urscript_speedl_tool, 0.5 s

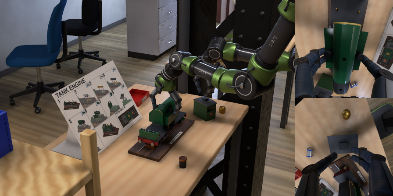R 244 773 1720, 1 100 0, 58 0 -81, 32, tips 0 -25 144, 12 25 146, -12 25 146. L 62 774 1554, 0 100 0, -88 0 48, 82, tips 0 49 145, 12 -50 147, -12 -50 147. Base. Camera 1756, -1 42 91, 100 2 0

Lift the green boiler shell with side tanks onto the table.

speedl(in_tool([-0.195, 0.009, -0.031, 0.01, 0.00, -0.41]), a=5) # right
rq_move(180) # right
set_thumb([0.000, -0.018, 0.005]) # right
set_index([0.000, 0.011, 0.003]) # right
set_middle([0.000, 0.011, 0.003]) # right
speedl(in_tool([0.083, 0.000, -0.128, -0.01, 0.00, -0.26]), a=5) # left
rq_move(119) # left
set_thumb([0.000, 0.000, 0.000]) # left
set_index([0.000, 0.000, 0.000]) # left
set_middle([0.000, 0.000, 0.000]) # left
set_base([0.000, 0.000, 0.000])
